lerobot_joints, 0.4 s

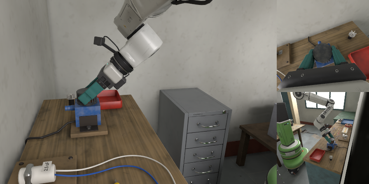R joints -36 76 118 121 -13 -72 86, 780 -150 876, 72 -15 -68, -21 -98 0, 57. Torso joints 486. Camera 789 489 1100, -23 -92 -32, -97 24 2
{"j1.pos": -36.4, "j2.pos": 75.6, "j3.pos": 117.8, "j4.pos": 120.7, "j5.pos": -13.0, "j6.pos": -72.2, "j7.pos": 85.7, "grip.pos": 60, "t1.pos": 486.0}

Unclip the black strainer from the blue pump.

{"j1.pos": -36.5, "j2.pos": 76.8, "j3.pos": 116.7, "j4.pos": 121.9, "j5.pos": -14.4, "j6.pos": -72.8, "j7.pos": 85.9, "grip.pos": 49, "t1.pos": 486.2}
